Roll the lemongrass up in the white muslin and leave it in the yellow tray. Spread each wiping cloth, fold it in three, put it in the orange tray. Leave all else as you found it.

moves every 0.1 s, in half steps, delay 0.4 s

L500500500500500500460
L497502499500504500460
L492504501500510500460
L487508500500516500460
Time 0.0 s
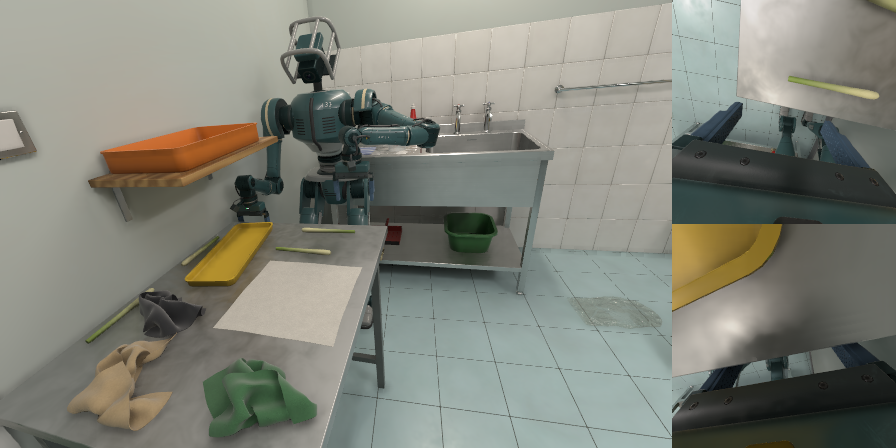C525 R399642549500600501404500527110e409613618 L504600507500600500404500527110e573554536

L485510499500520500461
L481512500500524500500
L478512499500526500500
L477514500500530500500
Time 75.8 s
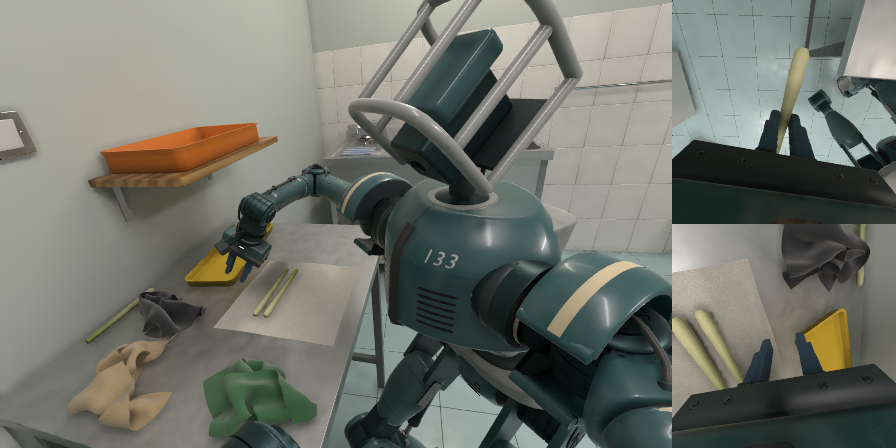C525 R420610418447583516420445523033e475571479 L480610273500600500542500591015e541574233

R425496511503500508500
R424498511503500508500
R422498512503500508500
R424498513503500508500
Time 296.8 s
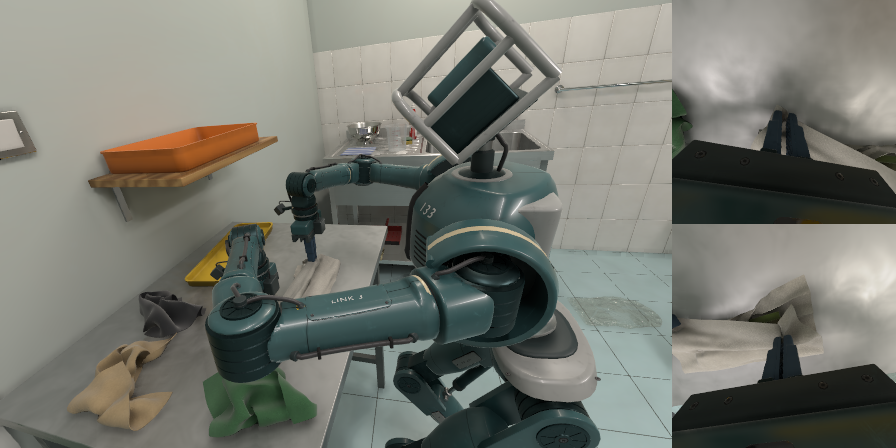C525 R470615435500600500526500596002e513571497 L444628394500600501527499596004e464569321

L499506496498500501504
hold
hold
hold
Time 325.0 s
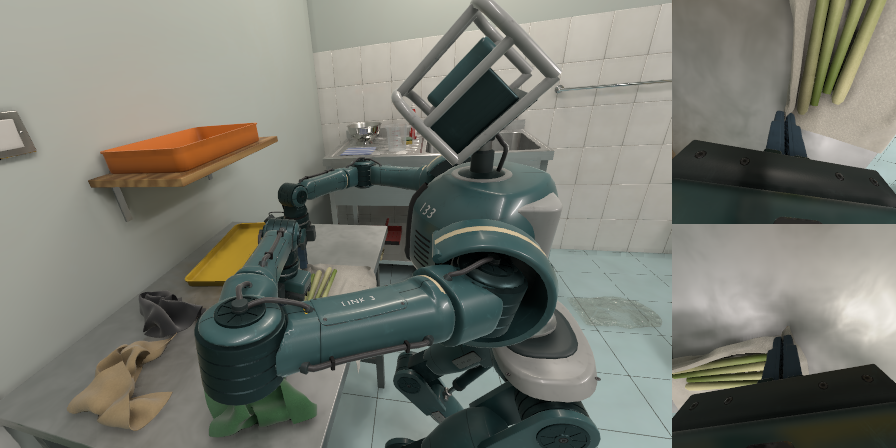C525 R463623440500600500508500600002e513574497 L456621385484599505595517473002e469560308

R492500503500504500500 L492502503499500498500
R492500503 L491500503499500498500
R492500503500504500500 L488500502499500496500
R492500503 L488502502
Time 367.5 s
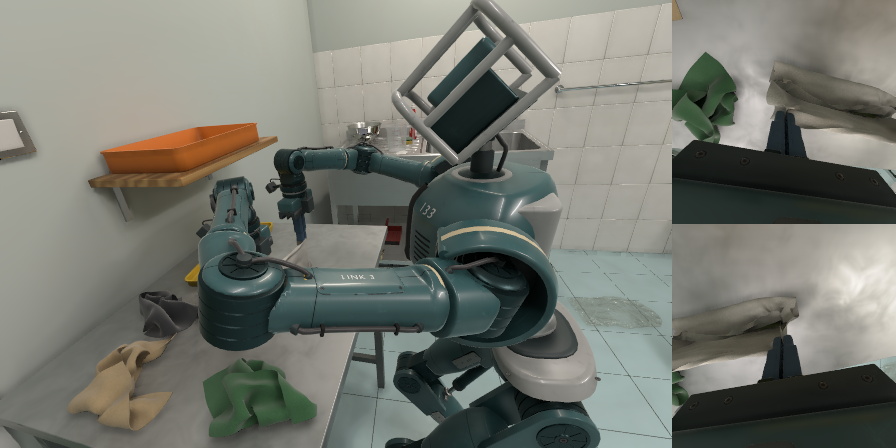C525 R464601441500600500536500593002e513561496 L446600388500600500535500594002e468551316

R492492503 L494496502
R492492503 L494496502
R492492501 L494496502
R494492500 L494496502
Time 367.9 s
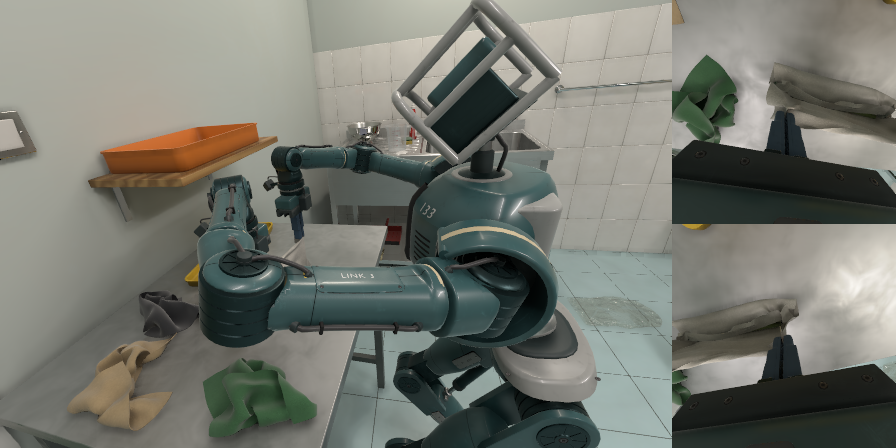C525 R463599441500600500536500593002e512561495 L445600388500600500535500594002e468551317

R494492502 L494496502
R494492502 L496496501
R494494502 L496498501
L496498501
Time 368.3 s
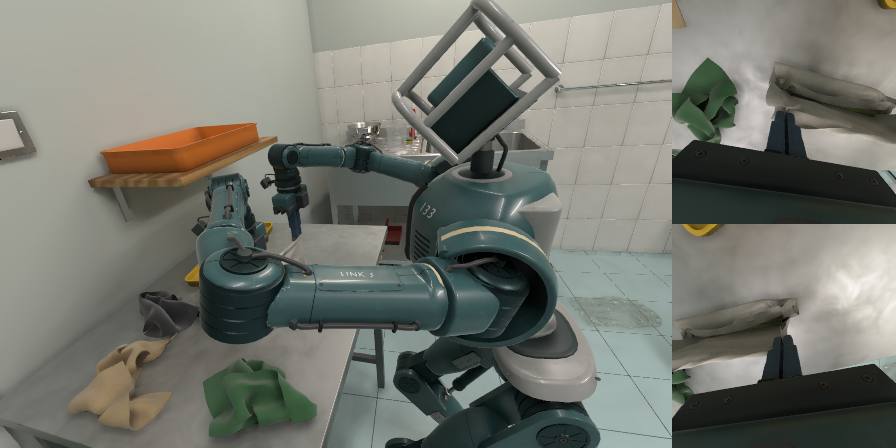C525 R461597441500600500536500593002e512560494 L443599389500600500535500594002e468551318

R498498501 L498500501498500501500
hold
L500500500
hold
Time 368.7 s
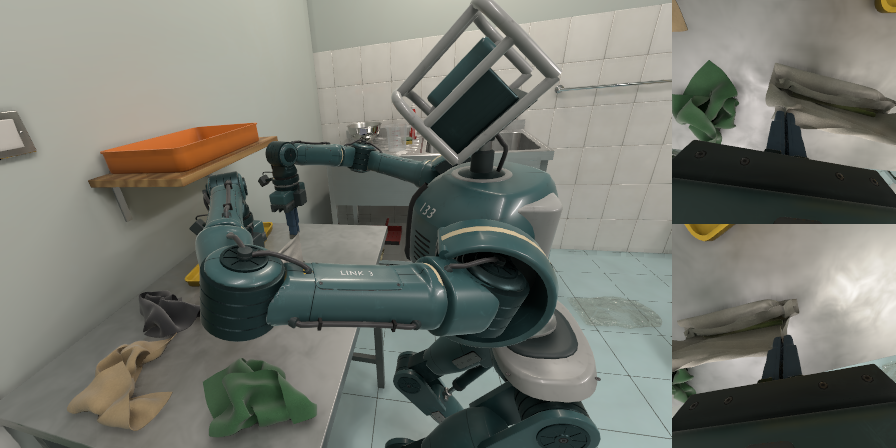C525 R460596442500600500536500593002e511559494 L442598389500600500535500594002e468551318

hold
hold
hold
hold
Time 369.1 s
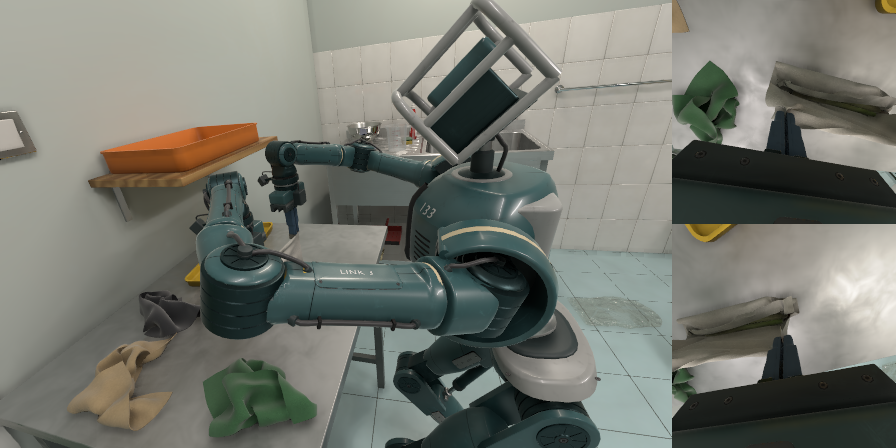C525 R460596442500600500536500593002e511559494 L442598389500600499535501594002e467550319

R497502503501498502500 L496500501501500502500
R491504505501498504500 L491502503501500504500
R487506506502500506500 L487504506501500504500
R483506506502500506500 L486504507503500503500
R481506506502500506500 L483504506504500505500
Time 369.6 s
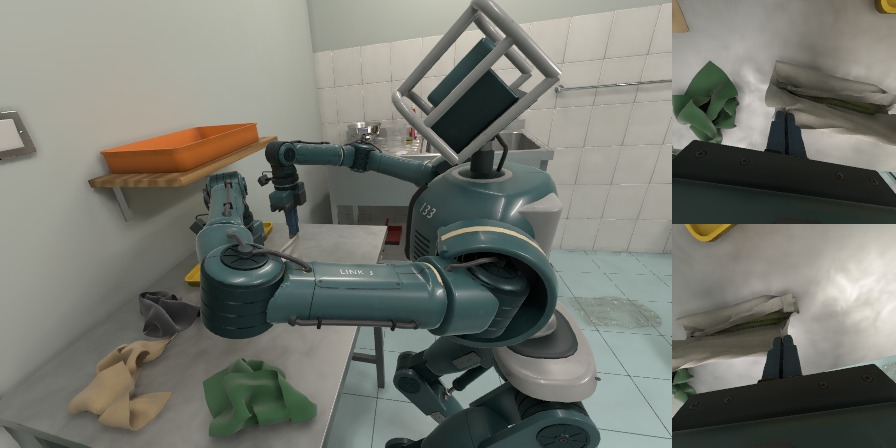C525 R459596442500600500535500594002e511559494 L442598389500600499535501594002e467550319

R482506508503500508500 L481504506503500508500
R480506509503500508500 L480506509503500508500
R476508510504500507500 L478506510503500508500
R475510508505500509500 L476508510504500507500
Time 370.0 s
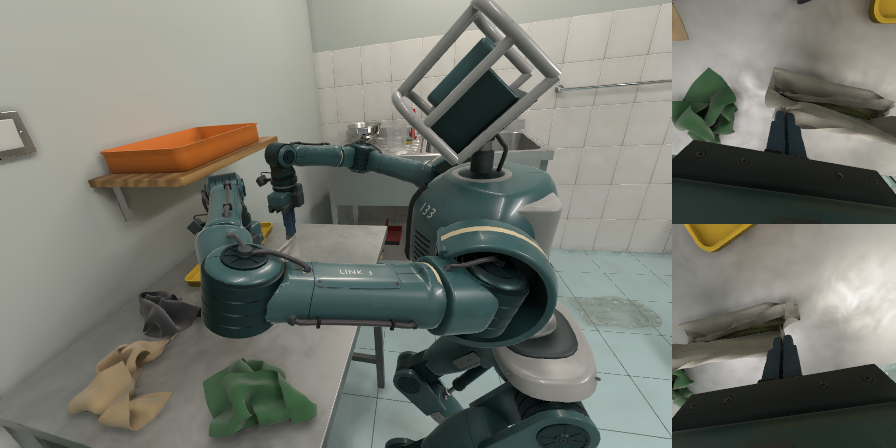C525 R456597443496600501535500594002e511560494 L439599391497600501535500594002e467551319

R476512510503500509500 L476510510504500507500
R478516510503500509500 L478512510503500509500
R478518510503500509500 L480514509503500509500e501498502
R477518508503500509500 L479516507503500509500
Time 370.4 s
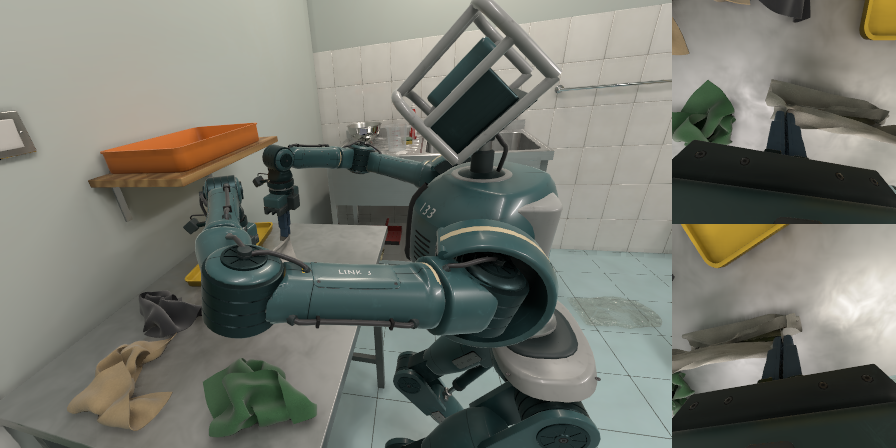C525 R451599445490599504535499594002e511560493 L434600393491600504535500594002e467552321

R478516510503500509500 L479514507503500509500
R480518509503500509500 L479516507503500509500
R481518506503500509500 L481518506503500509500
R483520506504500507500e500500500 L483520506503500509500
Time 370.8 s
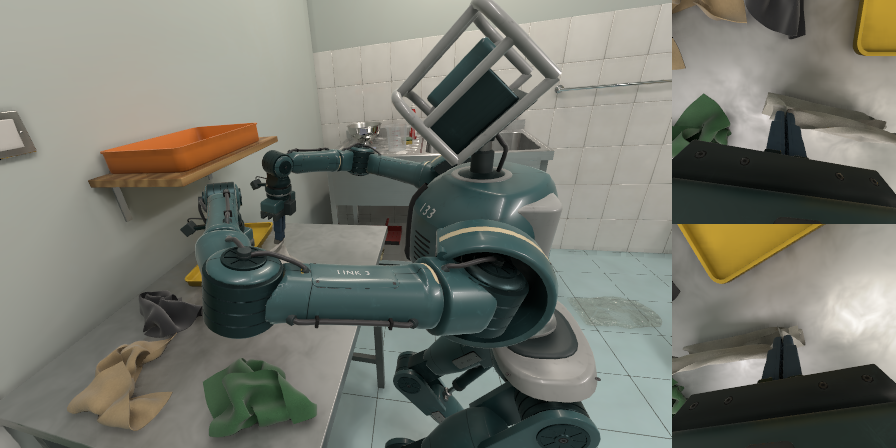C525 R446603447483598506535500594002e511562494 L430603394485599506535500594002e466553321

R485522505504500507500 L486520507505500509500
R485522505503500509500 L485522505505500509500
R487526506503500509500 L485522505503500509500
R487526506503500508500 L487522506503500508500
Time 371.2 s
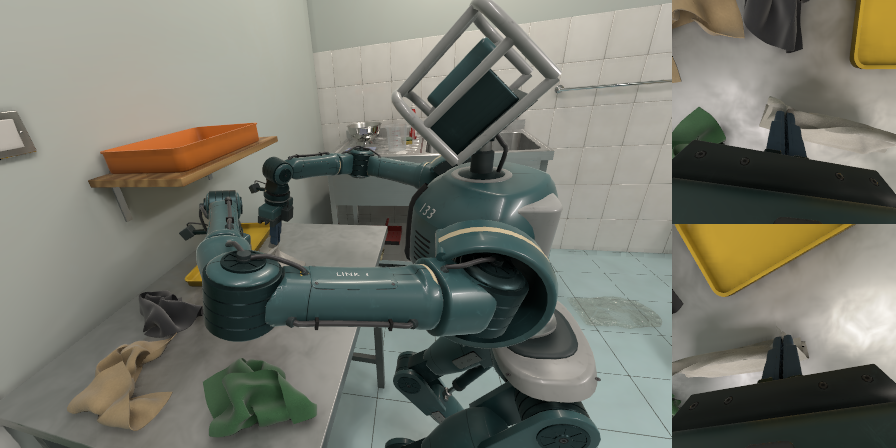C525 R442607448477597509535500594002e510563494 L426607396478597508536500593002e466555321

R487524506503500508500 L489522506503500508500
R487524506503500508500 L489524504503500508500
R491524503502500506500 L491524503503500508500
R494526502501500504500 L492524503502500506500
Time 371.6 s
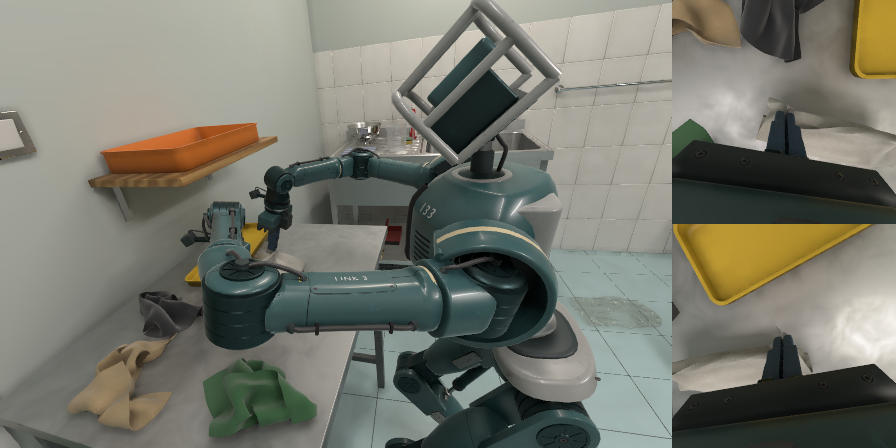C525 R439612449471595511535500594002e511566494 L423612397472595511536500593002e466557321

R496524501501500504500 L494522502501500504500
R496522501501500504500 L494520502501500504500
R498520501 L496518501
R498518501501500502500 L497516499
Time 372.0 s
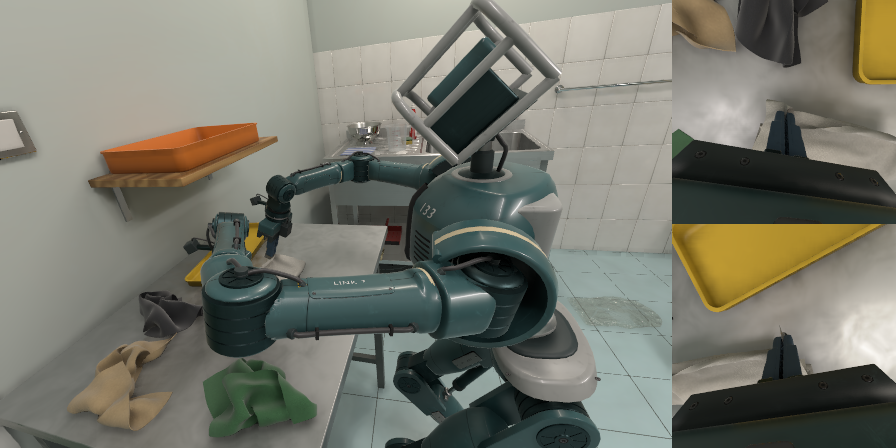C525 R437617450467594512535500594002e511569495 L421617398467594512536500593002e465560321

R498516501 L497514499501500502500
R500512500501500502500 L498512501
R500510500 L498510501
hold
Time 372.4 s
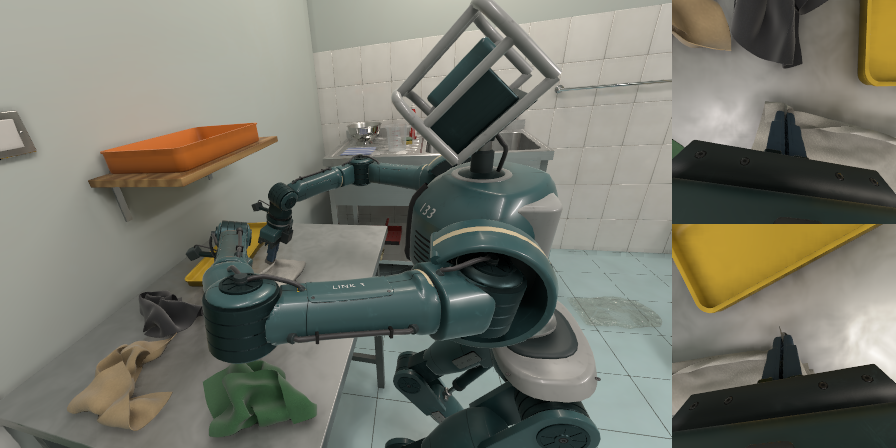C525 R437622450465593513535500594002e511571495 L420621398466593513536500593002e465562321

hold
hold
hold
hold
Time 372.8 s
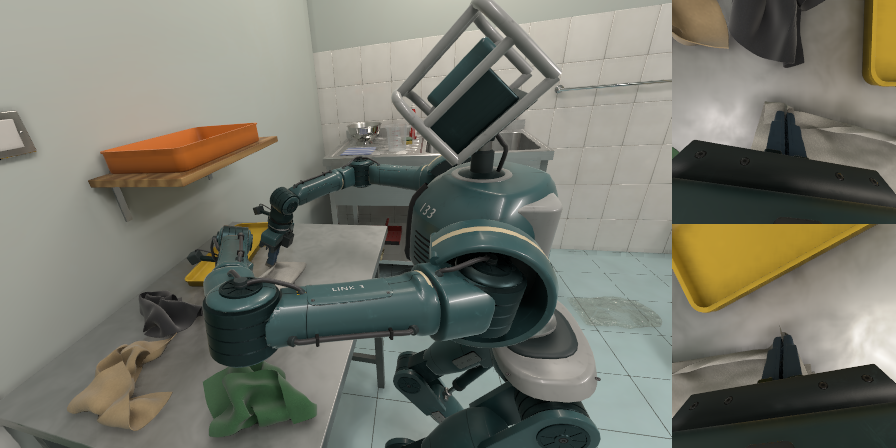C525 R437624451465593513535500594002e511572495 L419623398465593513536500593002e465563321

R500500500500500500524 L500500500500500500522
hold
hold
hold
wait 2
